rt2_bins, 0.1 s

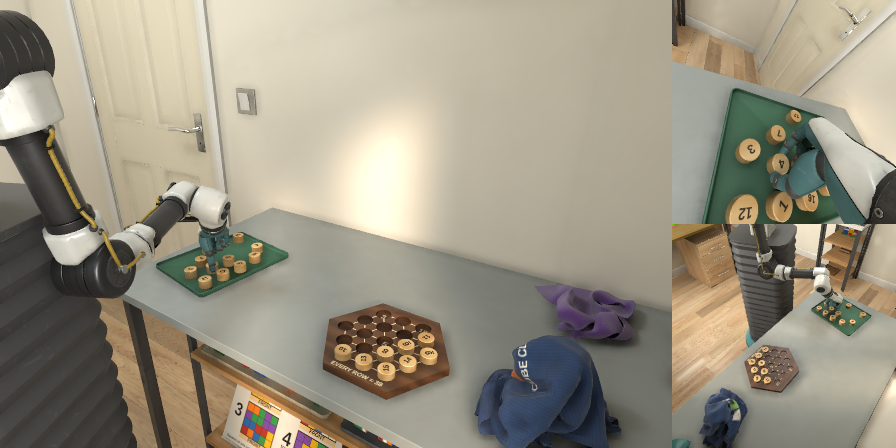R 447 -197 809, 0 0 -100, 86 51 0, 15, tips 15 24 125, 16 66 125, 6 44 70, -10 40 63, -21 39 57. Base. Camera -492 -715 1359, 90 18 -40, 19 -98 -1

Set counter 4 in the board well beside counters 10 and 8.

0 128 128 129 128 128 128 255 128 128 128 128 128 128 128 128 128 128 128 127 128 128 127 128 128 128
